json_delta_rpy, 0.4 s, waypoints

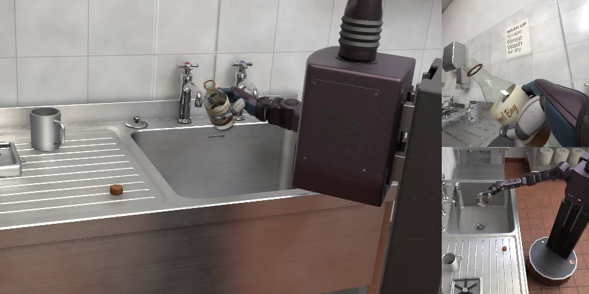R 486 -487 1048, 79 44 -43, 61 -55 57, 50, tips 13 7 104, 17 69 105, 3 69 105, -11 71 102, -23 73 91. Camera -148 1096 1584, 33 -87 -35, -92 -38 8

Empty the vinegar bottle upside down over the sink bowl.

{"arm": {"position": {"x": -19.0, "y": -43.9, "z": 0.2}, "rotation": {"roll": -23.7, "pitch": -0.3, "yaw": 0.3}, "grip": 0.44, "thumb": {"thumb_x": 1.3, "thumb_y": 46.2, "thumb_z": -15.0}, "index": {"index_x": 0.0, "index_y": -27.7, "index_z": -6.0}, "middle": {"middle_x": 0.4, "middle_y": -15.7, "middle_z": -3.7}, "ring": {"ring_x": 0.7, "ring_y": -8.1, "ring_z": -0.9}, "little": {"little_x": -0.3, "little_y": -2.8, "little_z": 1.0}}}
